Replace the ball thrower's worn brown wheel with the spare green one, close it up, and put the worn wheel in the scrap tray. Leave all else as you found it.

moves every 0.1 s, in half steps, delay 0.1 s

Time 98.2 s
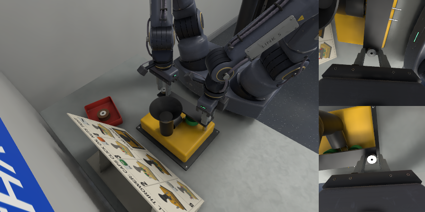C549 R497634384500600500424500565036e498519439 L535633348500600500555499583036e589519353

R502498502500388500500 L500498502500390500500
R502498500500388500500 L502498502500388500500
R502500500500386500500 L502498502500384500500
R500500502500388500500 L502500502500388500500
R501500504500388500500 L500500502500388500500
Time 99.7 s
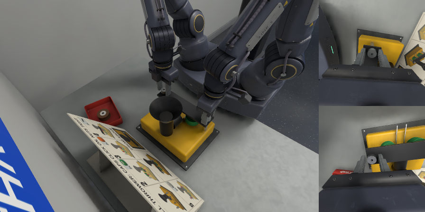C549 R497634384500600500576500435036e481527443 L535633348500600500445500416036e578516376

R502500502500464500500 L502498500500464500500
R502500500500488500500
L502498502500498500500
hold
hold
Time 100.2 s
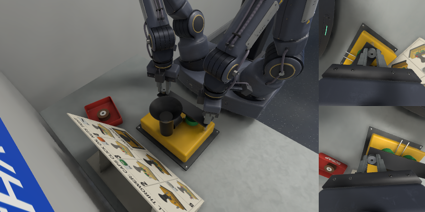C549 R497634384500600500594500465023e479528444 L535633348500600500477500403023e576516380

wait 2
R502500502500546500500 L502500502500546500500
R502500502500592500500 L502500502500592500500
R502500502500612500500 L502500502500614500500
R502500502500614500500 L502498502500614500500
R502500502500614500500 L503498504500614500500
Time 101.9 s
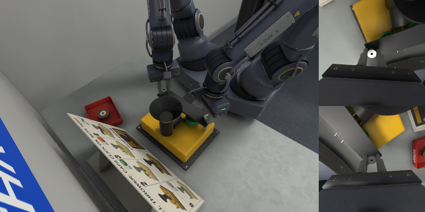C549 R497634384500600500401500486023e493520440 L534633348500600500474500597023e587517357

R503498504500612500500 L504498501500612500500
R503498504500610500500 L504498501500612500500
R503498504500614500500 L504498501500614500500
R505498503500614500500 L504498501500614500500
R505498503500612500500 L504498501500612500500
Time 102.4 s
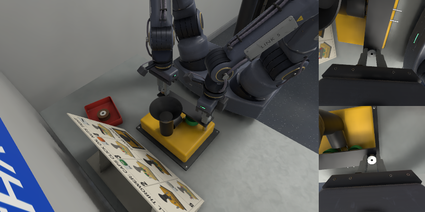C549 R497634384500600500438500578023e499519439 L534633348500600500571500571023e590519352

R505498503500614500500 L504498501500614500500e504504487
R505498503500612498500 L504498501500612500500
R504498501500614498500 L504498501500612500500
R504498501500614500500 L502498502500614500500
R504498501500614500500 L502498502500614500500
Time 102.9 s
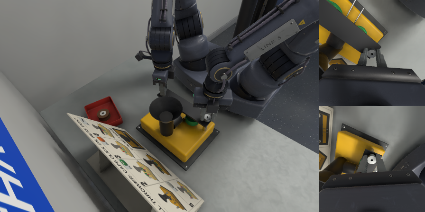C549 R497634384500600500537500593023e506517436 L535634348500600500597500475023e591521348

R504498501500606500515 L502498502500606500514
R504498501500566500513 L502498502500566500513
R504498501500524500500 L502498502500526500500
hold
hold
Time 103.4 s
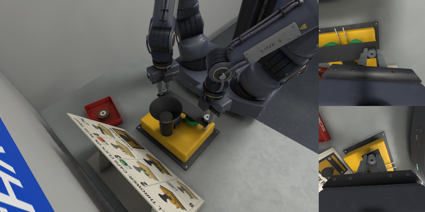C549 R497634384500600500589500546029e511516434 L535634348500600500556500417023e592522344

hold
R500500502500492500500 L500498500500492500500
R500498502500454500500 L500498500500454500500
R500498502500412500500 L500498502500412500500
R500498502500392500500 L501498504498390500500
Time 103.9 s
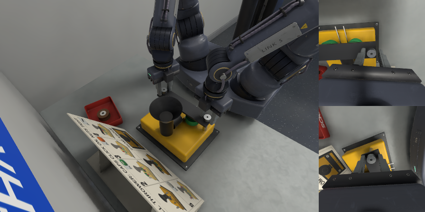C549 R497634384500600500581500558036e510516435 L535633348500600500567500426036e592522344

R500500502500388500500 L500500502498388500500
R500500502500388500500 L502500502500388500500
R502498502500386500500 L502498502500386500500
R502498502500388500500 L502498502500388500500
R500500502500388500500 L500498502500388500500
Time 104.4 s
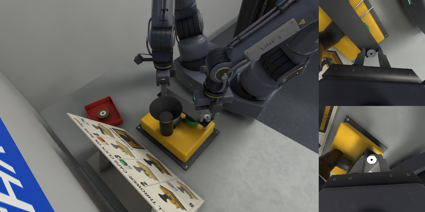C549 R497634384500600500492500600036e503518437 L535633348500600500598500520036e591520349

R500500502500388500500 L500500502500388500500
R502498500500388500500 L500500502500388500500e489492526
R502498500500386500500 L502498502500386500500
R500498502500386500500 L502498502500386500500
R500498502500388500500 L502498502500386500500
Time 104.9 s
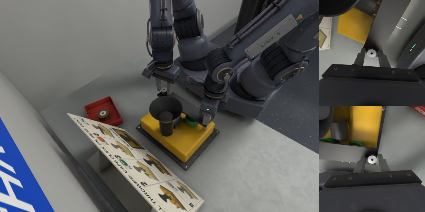C549 R497634384500600500410500543036e497519439 L535633348500600500532500595036e589518355

R502500502500390500500 L500500502500390500500
R502500502500386500500 L500500502500386500500
R500500502500388500500 L502498502500388500500
R500498502500388500500 L502498502500390500500
R502498502500386502500 L502500500500388500500
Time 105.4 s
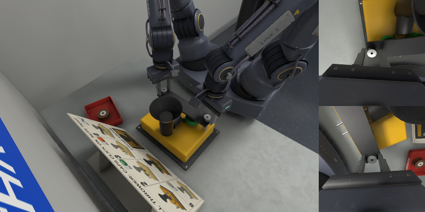C549 R497634384500600500417500444036e491522441 L535633348500600500434500575036e586517360

R502498500500386502500 L500500500500386500500
R502500500500388500500 L500498502500386500500
R500500502500386500500 L502498502500386500500
R500500502500388500500 L502500502500388500500e479498539
R502498502500388500500 L502500502500388500500
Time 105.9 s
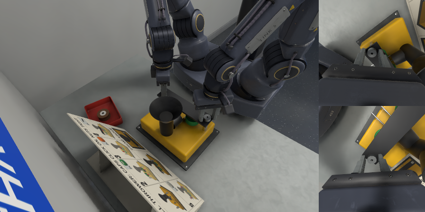C549 R497634384500600500508500400036e485524443 L535633348500600500402500480036e583516367

R502498502500388500500 L500498502500388500500
R502500502500388500500 L502498502500388500500
R502500502500394500464e471518506 L502500502500394500464
R500498500500428500500 L502500502500430500500
R500498500500466500500 L502498500500466500500
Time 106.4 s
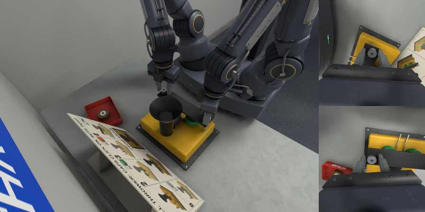C549 R497634384500600500589500455036e479528444 L535633348500600500467500406036e577516379

R502500500500488500500 L502498500
R502500502 L502498502500498500500
hold
hold
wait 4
L504498501
